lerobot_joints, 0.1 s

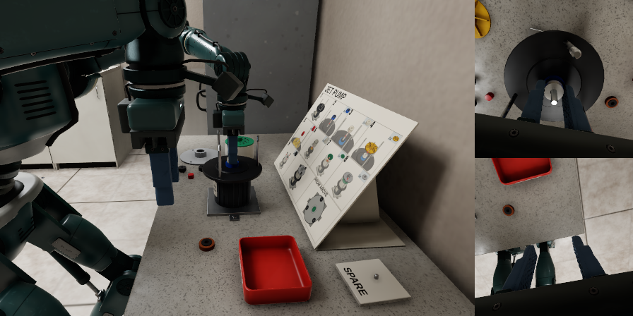R joints 114 62 -98 116 -74 96 -128, 392 -266 217, 0 1 -100, 1 -100 -1, 50. L joints 105 15 -109 83 106 -78 65, 493 34 127, 0 0 -100, 1 -100 0, 25. Torso joints 327. Base. Camera 462 -614 404, 6 92 -40, 100 -6 0
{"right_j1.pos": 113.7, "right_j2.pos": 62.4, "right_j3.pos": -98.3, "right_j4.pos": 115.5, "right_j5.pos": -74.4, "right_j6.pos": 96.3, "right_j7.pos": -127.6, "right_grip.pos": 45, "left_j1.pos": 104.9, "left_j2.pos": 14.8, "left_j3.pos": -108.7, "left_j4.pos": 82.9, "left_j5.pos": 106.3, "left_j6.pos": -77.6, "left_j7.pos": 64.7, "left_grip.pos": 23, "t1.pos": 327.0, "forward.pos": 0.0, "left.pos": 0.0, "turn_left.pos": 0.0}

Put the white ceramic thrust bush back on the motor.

{"right_j1.pos": 113.7, "right_j2.pos": 62.4, "right_j3.pos": -98.3, "right_j4.pos": 115.4, "right_j5.pos": -74.4, "right_j6.pos": 96.4, "right_j7.pos": -127.6, "right_grip.pos": 45, "left_j1.pos": 104.7, "left_j2.pos": 14.8, "left_j3.pos": -108.8, "left_j4.pos": 83.0, "left_j5.pos": 106.2, "left_j6.pos": -77.4, "left_j7.pos": 64.8, "left_grip.pos": 40, "t1.pos": 326.8, "forward.pos": 0.1, "left.pos": 0.0, "turn_left.pos": 0.0}
